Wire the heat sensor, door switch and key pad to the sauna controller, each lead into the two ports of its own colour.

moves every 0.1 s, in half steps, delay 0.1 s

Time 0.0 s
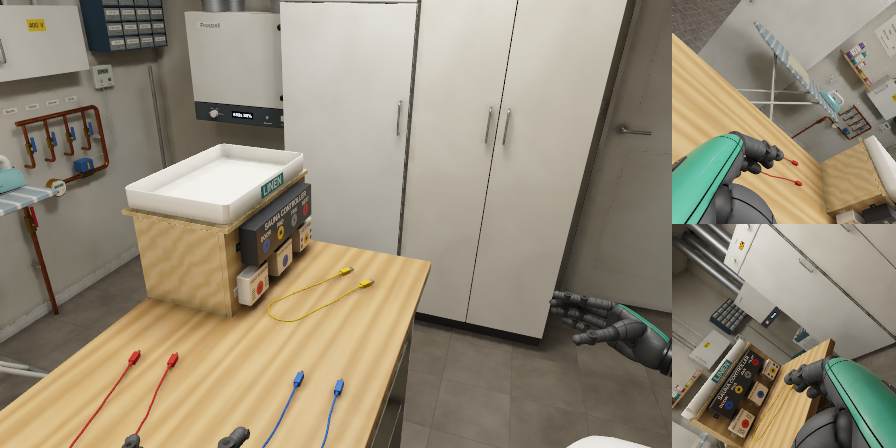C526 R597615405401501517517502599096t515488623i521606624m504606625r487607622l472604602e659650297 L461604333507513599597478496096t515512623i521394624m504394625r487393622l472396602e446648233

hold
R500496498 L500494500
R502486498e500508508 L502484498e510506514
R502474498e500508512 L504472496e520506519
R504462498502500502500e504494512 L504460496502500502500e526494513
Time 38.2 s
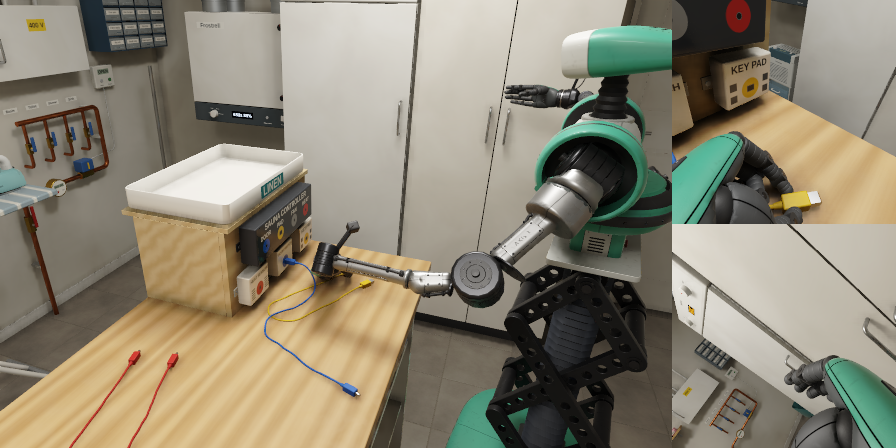C526 R654565655400501499499502600096t515488623i521606624m504606625r487607622l472604602e734620574 L508664517553574540561500421002t516465622i517440623m507457569r490460562l479460556e570621441

Lt500492498m500500497l500500498
Lt500491498i501509498m500500497r500499497l500499498
Lt500490497i501510497m500500497l500499498
hold
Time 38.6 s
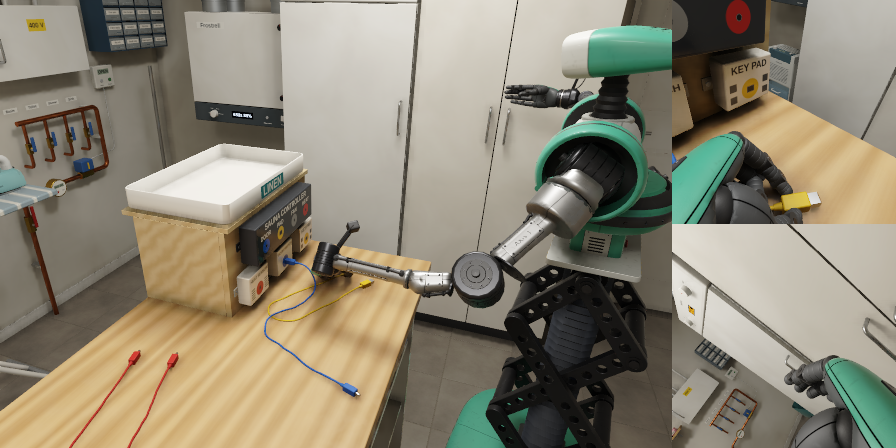C526 R654565655400501499499502600096t515488623i521606624m504606625r487607622l472604602e734620574 L508663517553574541561500421003t516466623i516439625m507456565r491459558l479459553e570621441

L500498500m500499498r499499499l500499498
L500488500
L500474500
L500460498500492500500t501490497r500499499
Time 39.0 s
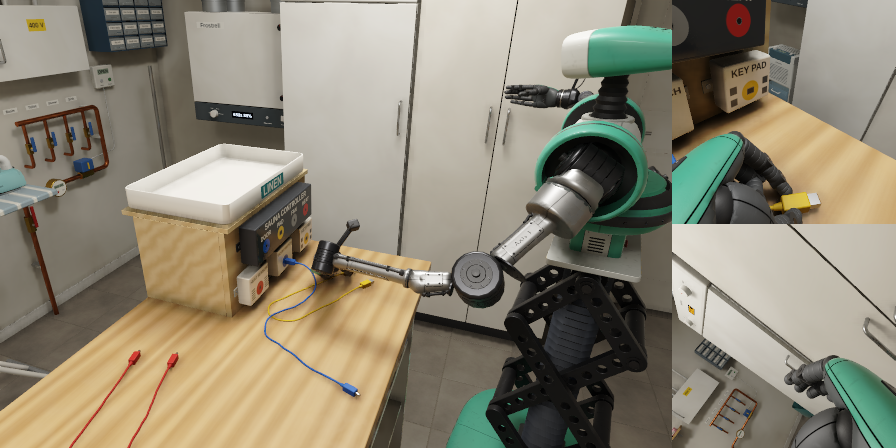C526 R654565655400501499499502600096t515488623i521606624m504606625r487607622l472604602e734620574 L508661517553574541561500421003t515466623i516439625m507456563r490459557l478459551e570620440

L500454498500482500500
L502460498500468500500
L504470500500456500500
L506474502500450500500e534488435
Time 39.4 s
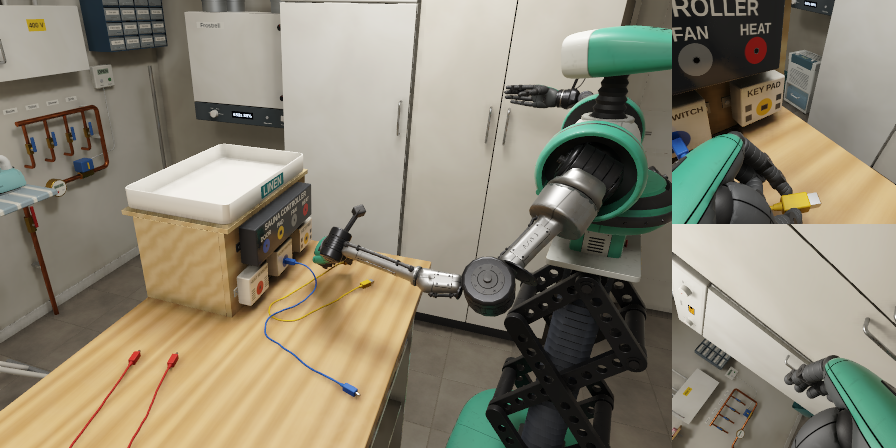C526 R654565655400501498498502600096t515488623i521606624m504606625r487607622l472604602e734620574 L508653517543575551577500436003t516466623i516439625m507456563r490458556l478458551e575620430

L508476506502448498500
L508480512502450498500
L508484516500450498500
L509486520500450500500t501487496i502513496r500499500
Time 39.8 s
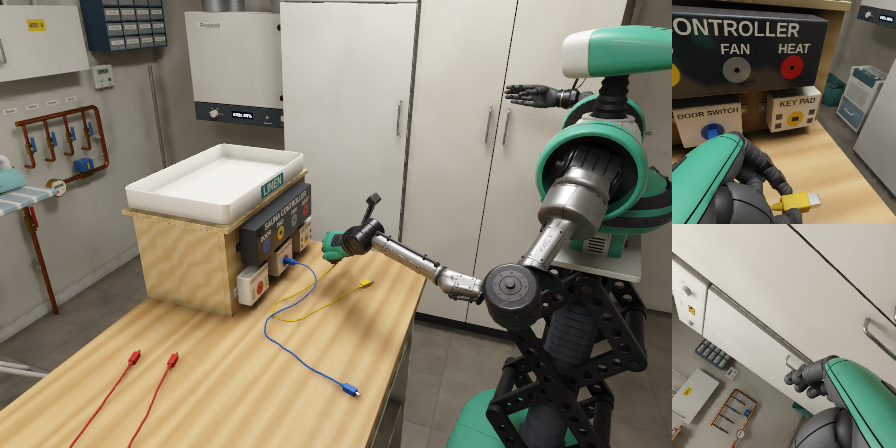C526 R655565655400501499499502600096t515488623i521606624m504606625r487607622l472604602e734620574 L508649519524575562593500464003t516465623i516439625m507456563r490458556l478458551e579617422

L507490524502448500500t501488496i502512496
L507494524502448500500t501486495i502514495
L505496524500448500500t501483494i503517493
L505498524500448500500t502481493i504520492
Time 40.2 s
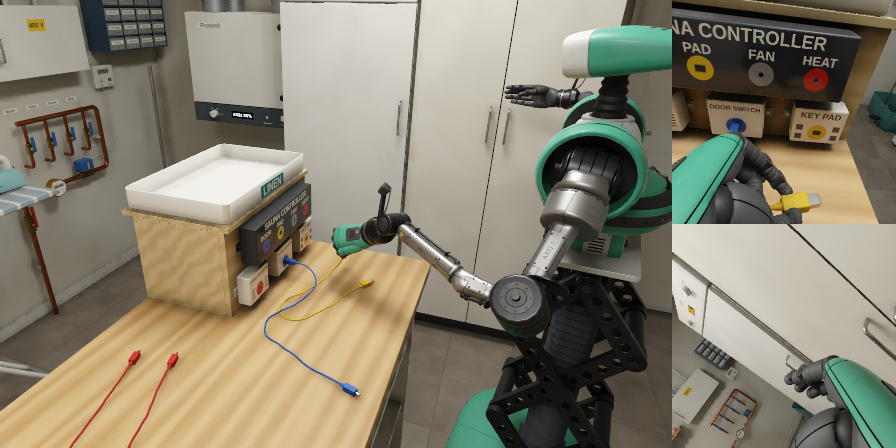C526 R655565655400501499499502600096t515488623i521606624m504606625r487607622l472604602e734620574 L509647524499574567600500501002t515465623i516439625m507456563r490457556l478458551e585623424

L505500526500448498500t502478491i504522491
L505502528498448498500t503475490i504524490
L505504528498448498500
L505504528498448500500
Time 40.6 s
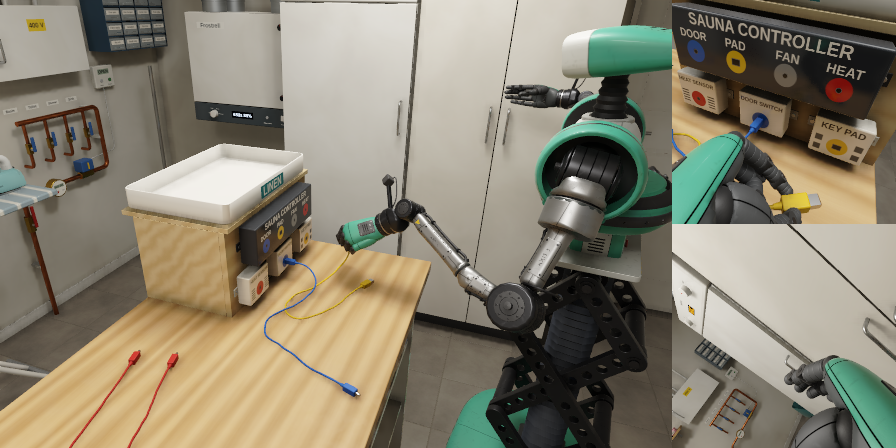C526 R654565655400501499499502600096t515488623i521606624m504606625r487607622l472604602e734620574 L509646530475574562592500538002t515465623i516440625m507456563r490457556l478458551e591636439

L503504530498448500500i504524489
L503504530500448498500e501512598
L501506530500448498500e494500594
L497508530498448498500e478486585
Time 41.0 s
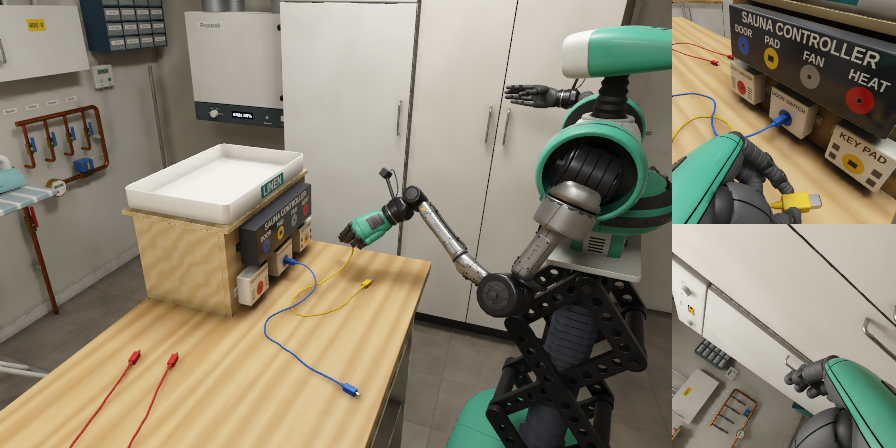C526 R655565655400501499499502600096t515488623i521606624m504606625r487607622l472604602e734620574 L509647536451574546568499573002t515464623i518440625m507456563r490457556l478458551e592641464

L493506528498450500500e474478583
L489508522498454500500t504479492i502521491m500499500e480478578
L485510520500462500500t503487496i500514495m500499499r499500499
L482510516500478500500t503491497i500510497
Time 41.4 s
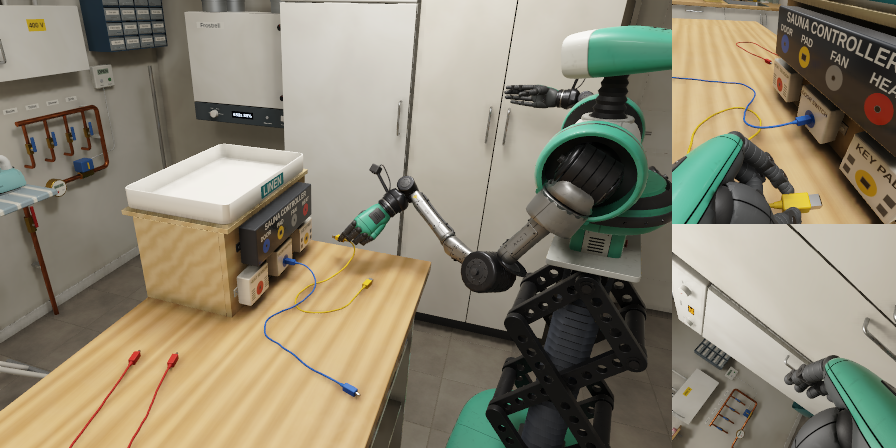C526 R654565655400501499499502600096t515488623i521606624m504606625r487607622l472604602e734620574 L506649540438574527540500592002t515465624i517440625m507455563r490457556l478458551e588636480

L480510511500490498500
L486508504
L494502500500500500500t501490497
hold
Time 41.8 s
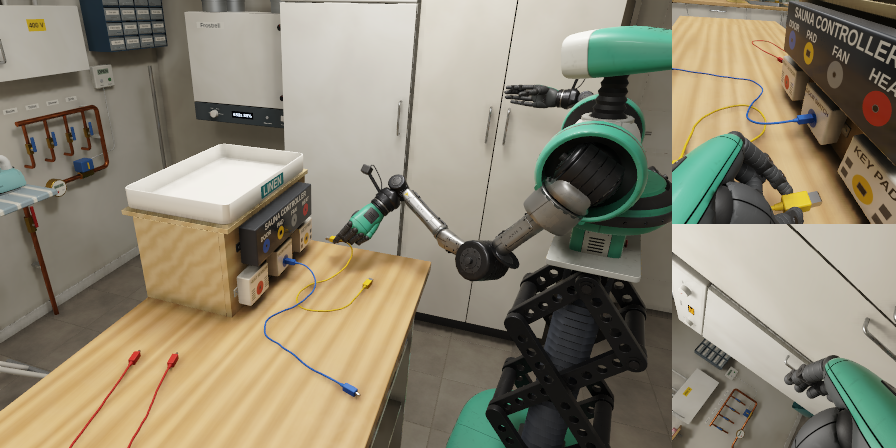C526 R654565655400501499499502600096t515488623i521606624m504606625r487607622l472604602e734620574 L503651541438574524535500594003t517465624i516439625m507455562r489457556l478458551e587634484

hold
L490504506500498500500
L478508509
L466512515498494502500
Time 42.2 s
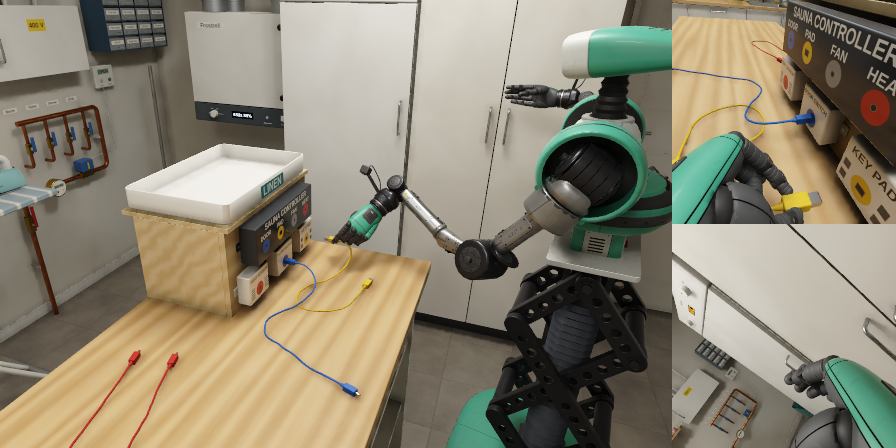C526 R655565655400501499499502600096t515488623i521606624m504606625r487607622l472604602e734620574 L501652542437574523535500594003t517465624i516439625m507455562r489457556l478458551e586633486

L460512517498492502500
L462508517498494502500t500488496i501512496m500500501
L468506513t501486495i502514495
L478502507500498500500t501483493i503517493
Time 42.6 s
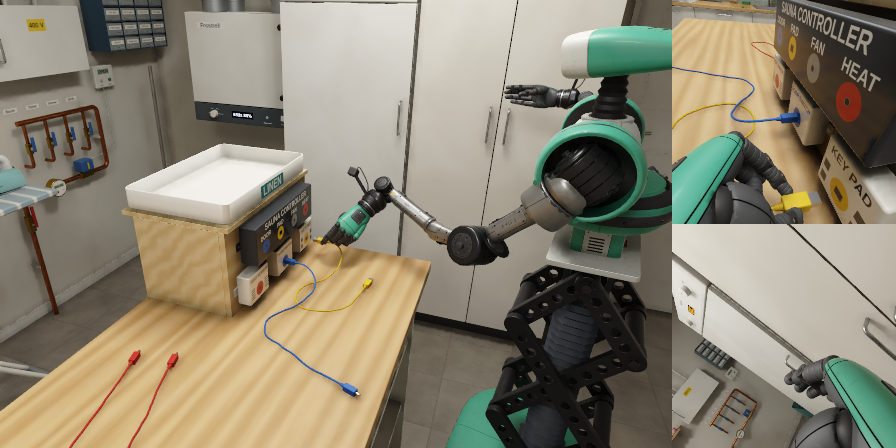C526 R654565655400501499499502600096t515488623i521606624m504606625r487607622l472604602e734620574 L494654545435574519531502595003t516465624i516439625m507455562r489457556l478458551e583628492

L486498506t501485495i502515494
Lt500491497i501510496
Li501510497
L500500500
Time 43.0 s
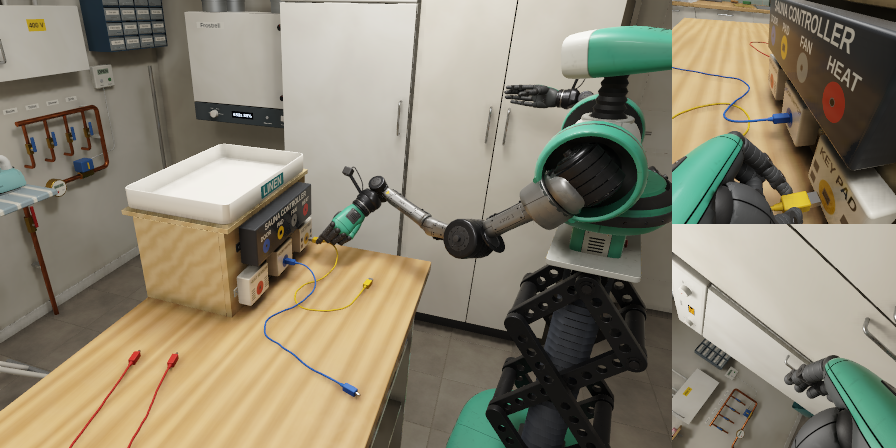C526 R654565655400501499499502600096t515488623i521606624m504606625r487607622l472604602e734620574 L491654546435574519530502595003t516465624i516439625m507455563r489457556l478458551e581625494

Lt501490497
hold
hold
L496500500498500496500e490490500
L492498500496500492500e482484502
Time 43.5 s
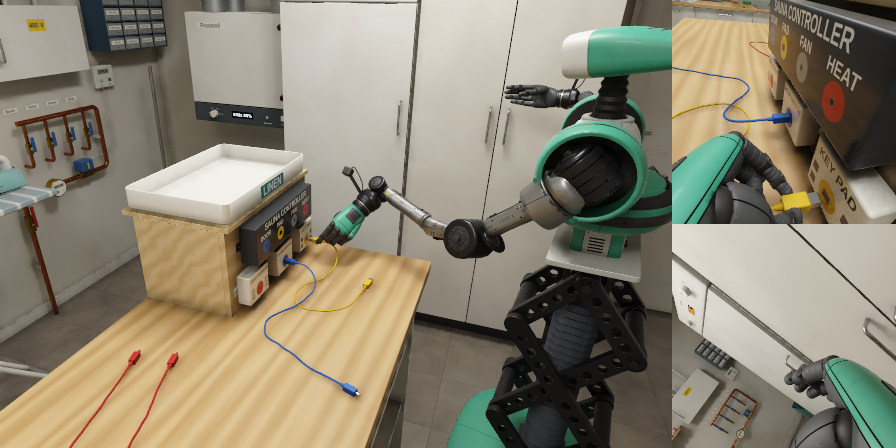C526 R655565655400501499499502600096t515488623i521606624m504606625r487607622l472604602e734620574 L491654546436574519530502595003t516465624i515439625m507455563r489457556l478458551e580624494

L490496500e484484502
L494498500e490490500
L494498502e494492500
L494500502
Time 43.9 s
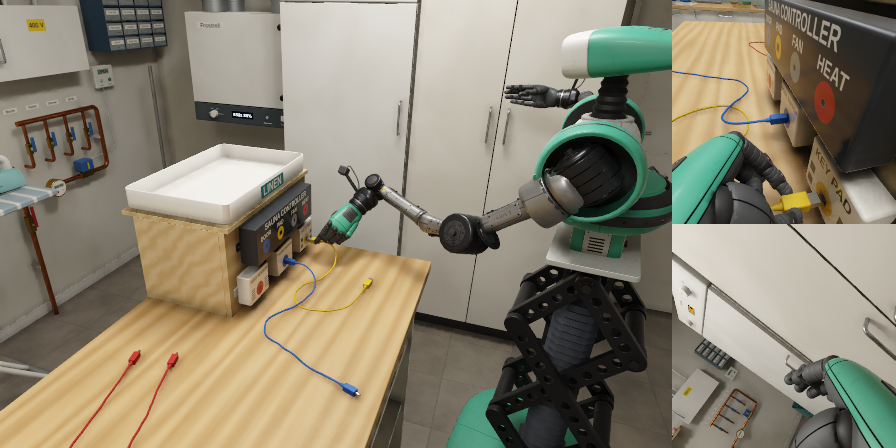C526 R654565655400501499499502600096t515488623i521606624m504606625r487607622l472604602e734620574 L489654546438577518530502595003t516465624i515439625m507455563r489457556l478458551e577622495

L494500502
L494500502
L494500502
L492500502t501487496i502513495
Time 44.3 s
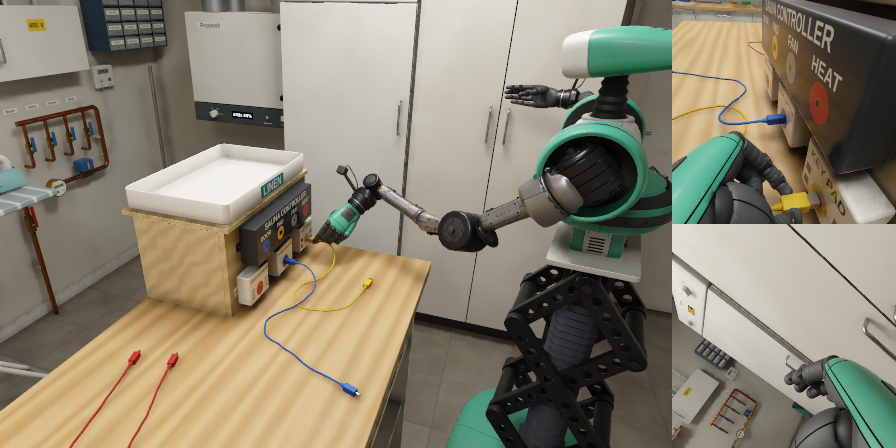C526 R655565655400501499499502600096t515488623i521606624m504606625r487607622l472604602e734620574 L488654547438577518530502595003t515465623i516439625m507455563r489457556l478458551e577621496

L490500504t502485495i503516494
L492500504t502487496i502513495
L492500504t504485495i503516495
L490502506t504482494i503518493
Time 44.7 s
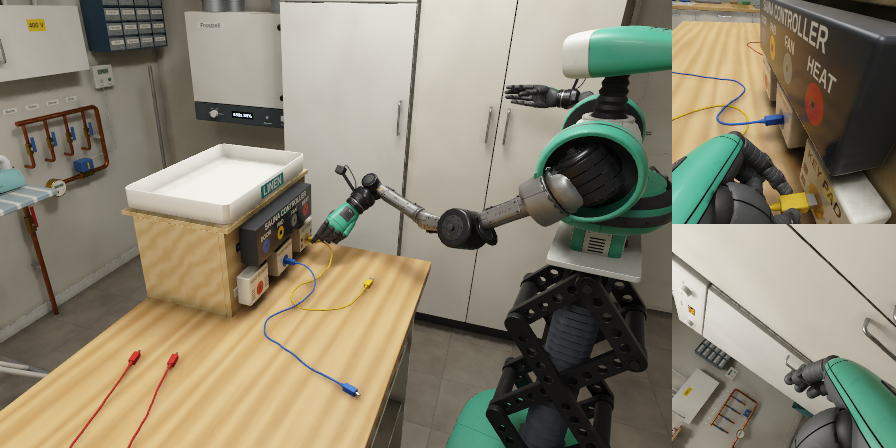C526 R655565655400501499499502600096t515488623i521606624m504606625r487607622l472604602e734620574 L487654547438577517530502595003t514465623i516439625m507455563r489457556l478458551e576620496

Lt505480492i504521491
Lt505477491i504524490
L496500502t506477490i505525489
Lt505477490
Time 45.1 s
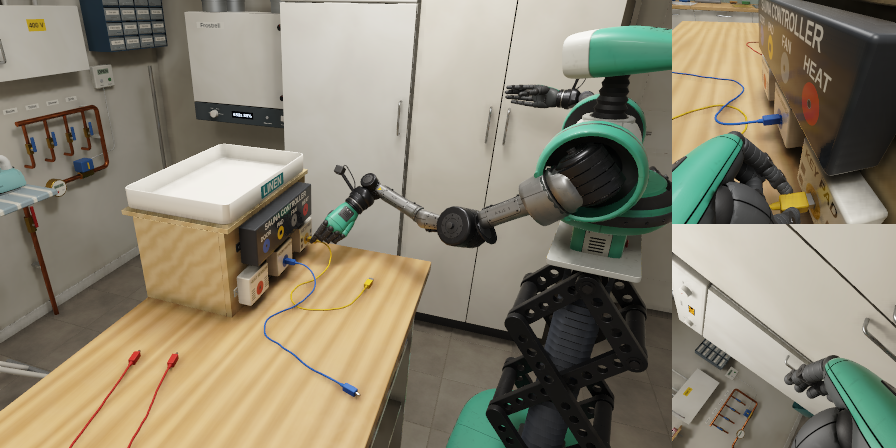C526 R655565655400501498499502600096t515488623i521606624m504606625r487607622l472604602e734620574 L487654547438577517530502595002t514464623i517439625m507455563r489457556l478458551e576619497

hold
hold
L496500504
L494500506e492490502
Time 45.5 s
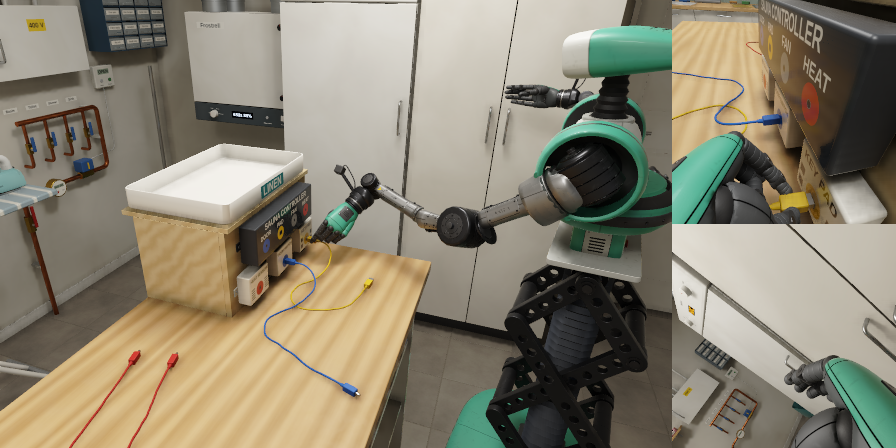C526 R655565655400501499499502600096t515488623i521606624m504606625r487607622l472604602e734620574 L487654547438577517530502595002t514464623i515439625m507455563r489457556l478458551e576619497

L492500508e490486502
L490500508e490486504
L490502510
L488502510
